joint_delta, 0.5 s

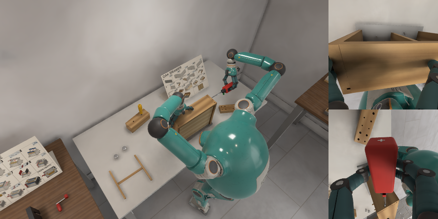R joints 88 125 -75 110 -46 101 27, 238 -449 272, -32 35 -88, -87 26 42, 35, tips 0 -27 145, 12 25 146, -12 25 146. L joints 144 46 -107 111 131 -57 149, 366 -23 264, -4 -18 -98, -29 -94 18, 126, tips 0 92 134, 12 -89 137, -12 -90 137. Torso joints 450. Base. Camera -38 657 1403, 38 -47 -80, -79 -61 -2

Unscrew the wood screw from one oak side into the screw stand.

R494503495479494509472486t500543474i500465484m500465484 L500498499500500501503500t500497501i500500500m500500499
